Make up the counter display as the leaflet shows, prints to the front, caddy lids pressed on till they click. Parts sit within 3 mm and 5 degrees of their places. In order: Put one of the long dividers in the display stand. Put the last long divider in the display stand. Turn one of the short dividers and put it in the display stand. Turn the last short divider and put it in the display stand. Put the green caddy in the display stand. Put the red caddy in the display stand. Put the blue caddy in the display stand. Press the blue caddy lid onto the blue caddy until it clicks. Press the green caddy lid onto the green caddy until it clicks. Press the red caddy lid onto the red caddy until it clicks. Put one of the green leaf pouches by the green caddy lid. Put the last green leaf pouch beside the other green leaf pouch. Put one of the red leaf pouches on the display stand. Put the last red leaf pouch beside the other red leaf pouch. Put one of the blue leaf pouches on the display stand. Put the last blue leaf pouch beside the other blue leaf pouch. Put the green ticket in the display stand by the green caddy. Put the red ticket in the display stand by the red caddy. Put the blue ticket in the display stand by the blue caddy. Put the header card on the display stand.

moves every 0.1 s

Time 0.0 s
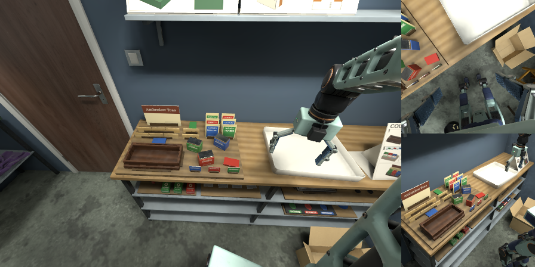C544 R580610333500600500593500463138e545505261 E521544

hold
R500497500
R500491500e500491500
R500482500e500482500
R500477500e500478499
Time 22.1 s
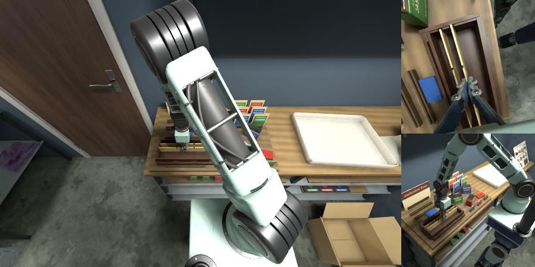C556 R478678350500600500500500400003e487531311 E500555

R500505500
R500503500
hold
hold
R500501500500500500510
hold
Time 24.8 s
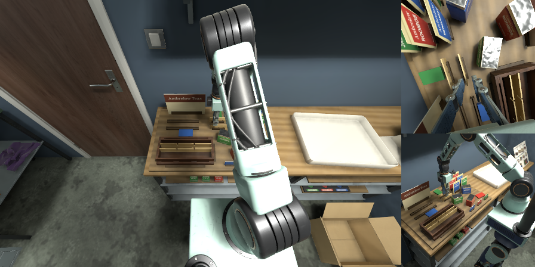C556 R520670389500600499500499400024e511537328 E500555

R508521508
R503514502
hold
hold
R499500500501500500503
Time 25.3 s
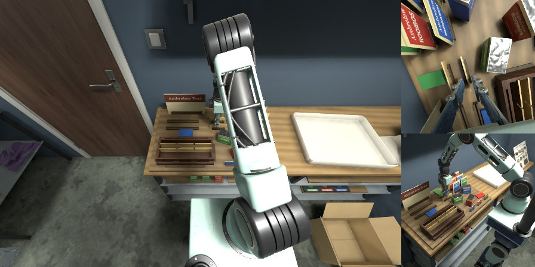C556 R521675391500600500500500400024e512541332 E500555

R499500500501500500503
R500500500500500500500
hold
R500500500
R500501500500500500493
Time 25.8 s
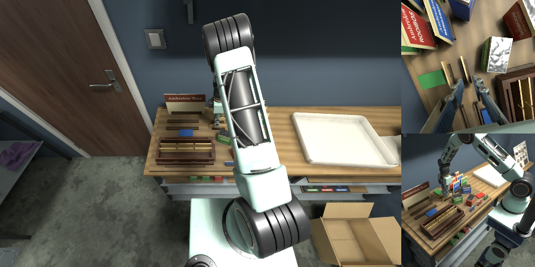C556 R521675391500600500500500400026e512541331 E500555

R500507500
R500513501500500500493
R500517501
R501515501500501500500
R501509500
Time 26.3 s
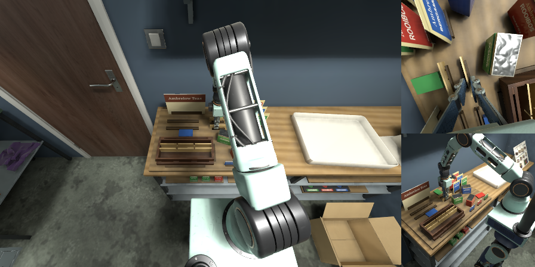C556 R522682391500600500499500400015e512545334 E500555

hold
hold
R500500500500500500486
R500500500
hold
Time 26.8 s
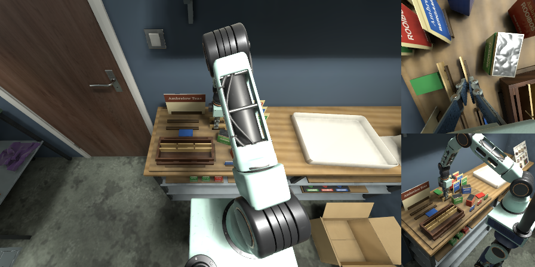C556 R522682391500600500499500400004e512546335 E500555

hold
hold
hold
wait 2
R500490500
R499478500
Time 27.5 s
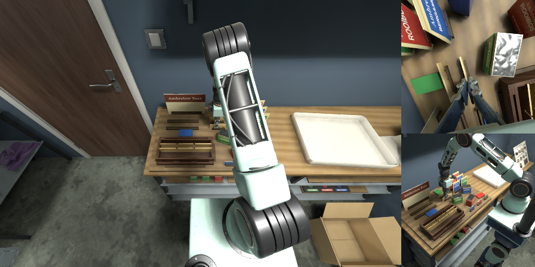C556 R522680391500600500499500400003e512545334 E500555

R497468498500498500500
R494464495500495500500
R487465489499489500500
R478471482498482500500
R469483474498475500500
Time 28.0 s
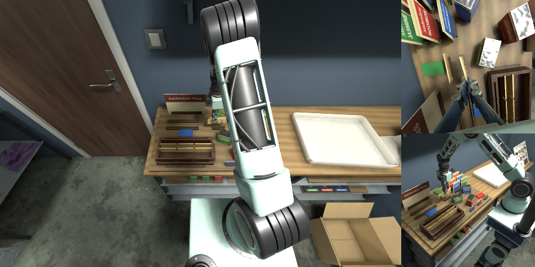C556 R516663386500600500515500401003e511531324 E500555

R462494469498469500500
R460500467498467500500
R459502467498467501500
R460503467498467501500
R460504467498467501500
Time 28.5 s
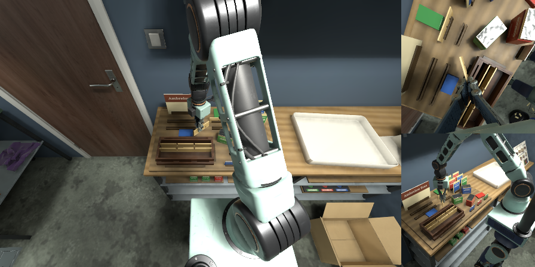C556 R496662370500600498565498424003e505525316 E500555

R460503467498467502500
R460503467497468502500
R465503471498472502500
R469504474498475502500
R475504480498479502500
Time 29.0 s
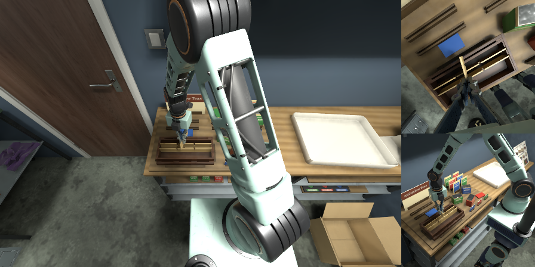C556 R474664352500600494597499478003e500523311 E500555

R481504484499484502500
R485507487499488501500
R488509490499491501500
R493506495500495501500
R498502499
